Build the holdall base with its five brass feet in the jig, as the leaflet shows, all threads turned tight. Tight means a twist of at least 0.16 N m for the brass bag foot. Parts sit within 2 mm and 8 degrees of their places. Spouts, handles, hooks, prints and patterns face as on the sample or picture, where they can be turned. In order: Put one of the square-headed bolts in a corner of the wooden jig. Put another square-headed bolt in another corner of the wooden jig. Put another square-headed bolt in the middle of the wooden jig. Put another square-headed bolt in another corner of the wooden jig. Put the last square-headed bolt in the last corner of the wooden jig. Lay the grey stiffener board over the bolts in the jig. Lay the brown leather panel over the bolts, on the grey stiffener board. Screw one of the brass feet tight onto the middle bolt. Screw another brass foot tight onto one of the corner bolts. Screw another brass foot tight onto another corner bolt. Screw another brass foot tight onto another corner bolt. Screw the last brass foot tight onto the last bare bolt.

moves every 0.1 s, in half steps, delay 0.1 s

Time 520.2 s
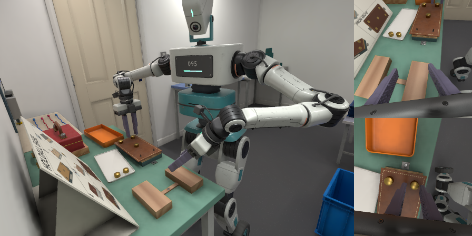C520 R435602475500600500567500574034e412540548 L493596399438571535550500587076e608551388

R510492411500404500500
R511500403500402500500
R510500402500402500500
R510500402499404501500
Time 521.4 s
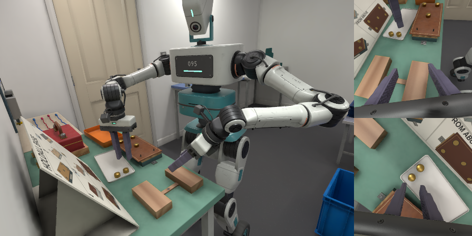C520 R440601417500600501402500517034e421540490 L493596398439571535549500587076e608551388

R500500489497478500500
R500500497500494500500
R500500500
hold
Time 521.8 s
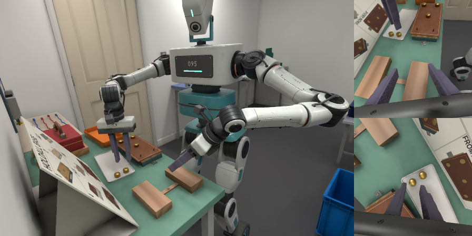C520 R440601414500600501400500502034e423538487 L493596398438571535550500587076e608551388

R500508500
R501520499
R503532500499500501500
R503540500
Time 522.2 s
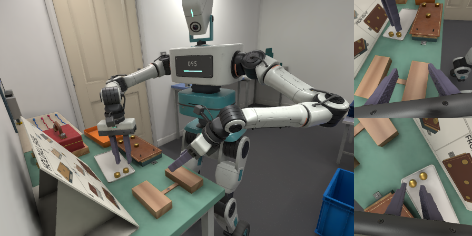C520 R441603414500600501400500502034e423539487 L493596398438571535550500587076e609551388

R500540500
R499534499
R500524500
R500512500
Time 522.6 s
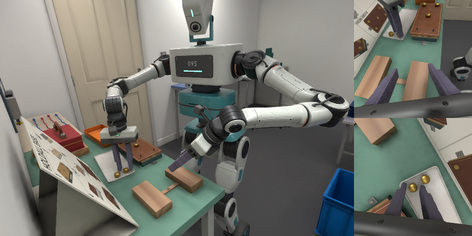C520 R441611414500600500400500502034e424543487 L493596398438571535550500587076e609551388

hold
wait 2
R500498500500500500482
hold
hold
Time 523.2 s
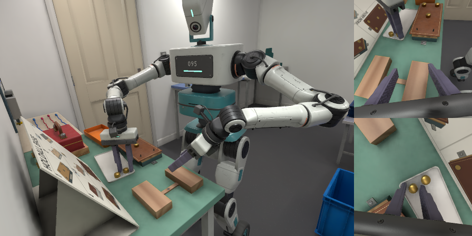C520 R441612414499600500400499502034e424544487 L493596398438571535550500587076e609551388

hold
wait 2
R500498500
R500492500500500500490
R500482500499486499500
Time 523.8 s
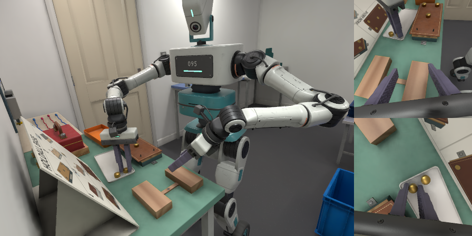C520 R441612414499600500400499502023e424544487 L493596398438571535550500587076e609551388

R500474500500460500500
R500464500500432500500
R501456501501408499500
R504452507500396500500
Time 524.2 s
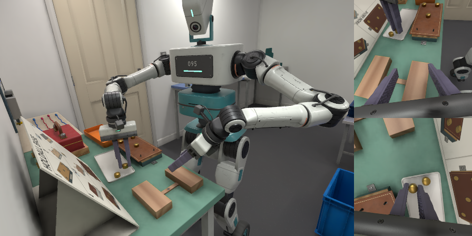C520 R441605414500600499406500465022e423540487 L493596398438571535550500587076e609551388

R515450514500392500500
R523456522500390500500
R529468530501390501500
R535480538503392500500
